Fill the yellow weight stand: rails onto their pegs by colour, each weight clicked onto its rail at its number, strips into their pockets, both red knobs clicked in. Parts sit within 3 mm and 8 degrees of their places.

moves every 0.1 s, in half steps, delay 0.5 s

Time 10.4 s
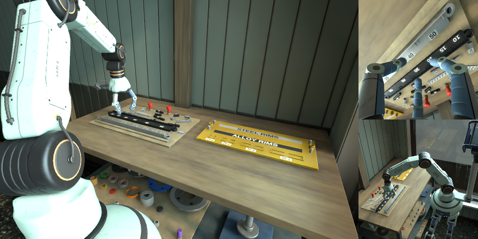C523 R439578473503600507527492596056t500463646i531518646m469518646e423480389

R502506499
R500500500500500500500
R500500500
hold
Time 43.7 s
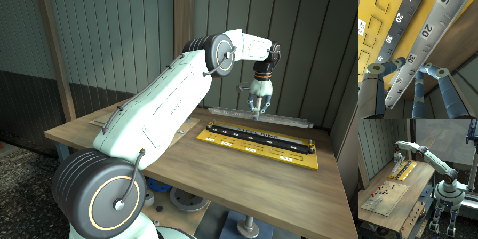C523 R585575450505599510542489590020t500462647i507505646m495506647e519510381

hold
hold
hold
R499496498498500501500
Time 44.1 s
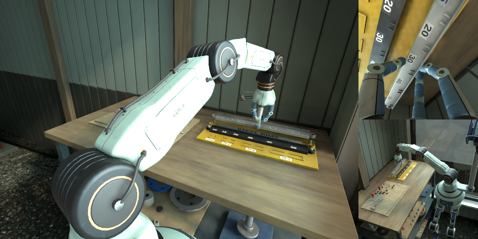C523 R587582450506599511548487587020t500462647i507505646m495506647e522514382

hold
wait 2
R497506500494504502500i486484488m514489490
R496512498490508503500
R497508500491506502500
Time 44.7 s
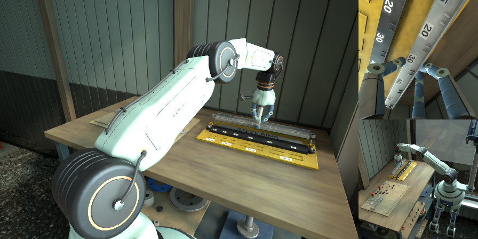C523 R587582450506599510548488587020t500462647i507505646m495506647e522514382

R499500498
hold
hold
hold
hold
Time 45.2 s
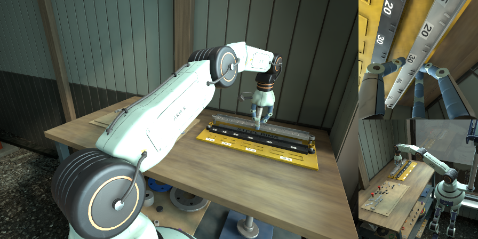C523 R587584449505600506550492586020t500462647i507505646m495506647e523518383

Rm513490491
hold
hold
R500498500502498499500
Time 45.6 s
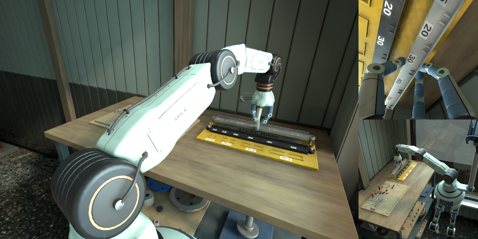C523 R587584449505600505551493586020t500462647i507505646m495506647e523519384

R502498499500498497500
hold
hold
hold
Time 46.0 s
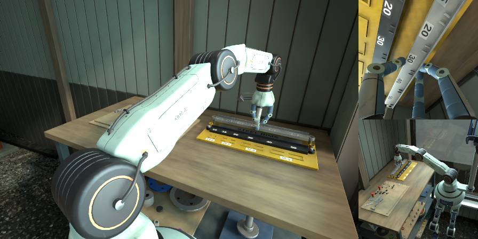C523 R587584449505600505551493586020t500462647i507505646m495506647e523519384

hold
hold
hold
hold
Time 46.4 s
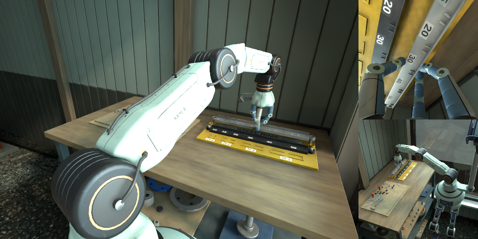C523 R587585449506600505550492586020t500462647i507505646m495506647e523518384

R498504501501500502500t500521493m512490492
R498512501
R500516500
R499516498
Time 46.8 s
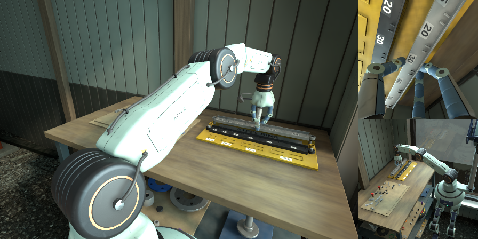C523 R587585449506600505550492586020t500462647i507505646m495506647e523518384

R499514498
R500512500
hold
R499502498
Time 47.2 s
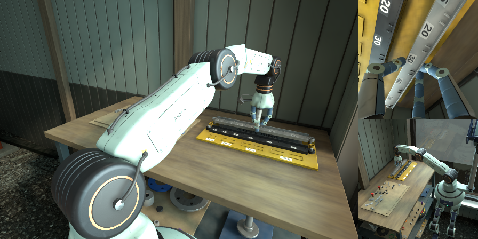C523 R587586449506600506550492586020t500462647i507505646m495506647e523519384

hold
hold
R500500500
Rm511491492
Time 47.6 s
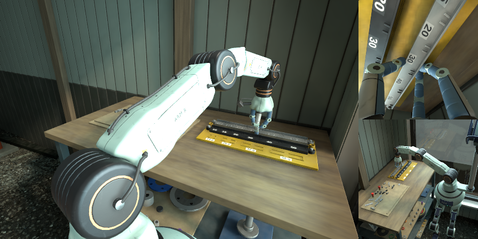C523 R587590449506600506550492586020t500462647i507505646m495506647e523519384

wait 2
R500502500t500511498i492492495m506495497
Rt500499500i499500500m500500501
Rt500498500i502501500m498501500
Rt500496500i504502500m497502500
Rt500491499i514507499m487507498
Rt500485499i526513499m471514498
Rt500492499i522511500m475512499
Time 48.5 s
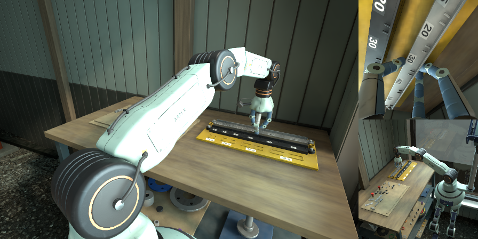C523 R587590449506600506550492586020t500462647i507505646m495506647e523519384

Rt500501500i514507500m484507500
R500492500t500508500
R500478500t500510500
R500466500t500510500
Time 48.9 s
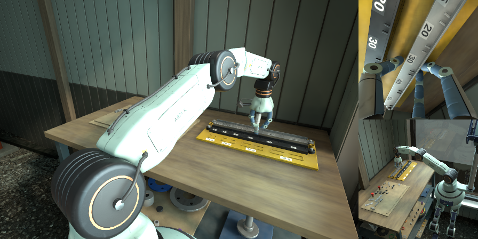C523 R587590449506600506550492586036t500454647i514510646m488510647e523520384

R500466500t500508500
R500476500m500499500
R500488500
hold
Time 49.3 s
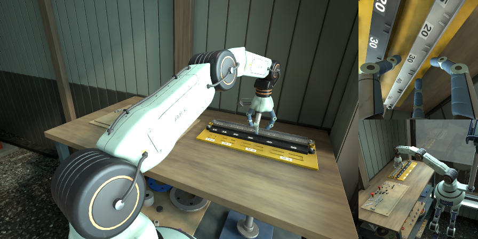C523 R587589449506600506550492586065t500453647i532519646m468519647e523519384

hold
hold
hold
R493496488
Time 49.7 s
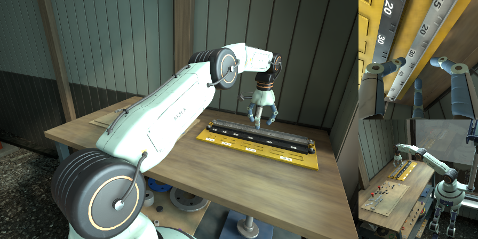C523 R587583449506600506550492586059t500462647i532519646m468519647e523518383

R485492474
R482488469
R484492472
R491496484
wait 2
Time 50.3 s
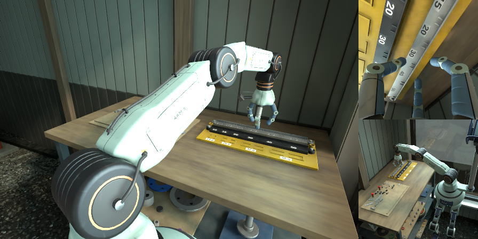C523 R587583449506600506550492586058t500463647i532519646m468518647e522516383

hold
hold
Rt500498501i502501501m498501501
Rt500487503i511506503m489507503
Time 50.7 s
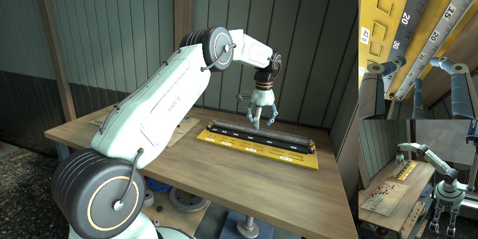C523 R583581443506600506550492586058t500463647i532519646m468518647e518506380

Rt500475503i525514503m475515503
Rt500464500i533519500m467519500
Rt500468497i529517497m471516497
hold
Rt500491498
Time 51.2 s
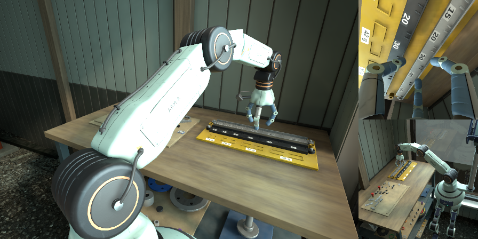C523 R584581443506600506550492586061t500461647i533519647m467519647e518507380

Ri502501499
hold
hold
R491486504500494500500t500513500i490494500m510495500
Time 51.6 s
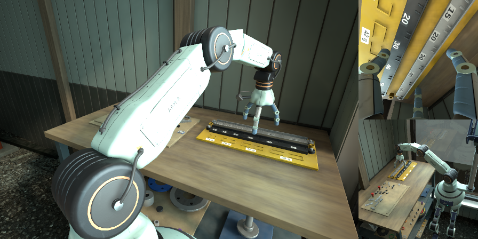C523 R584581443506600506550492586138t500423648i567539648m433538648e518507380

R476472511500484500500t500512500
R449472522497468500500t500511499i490494499m509495499
R426482535494452499500t500506499i491495499m508495499
R409492542494442499500t500506500i490494500m509495500
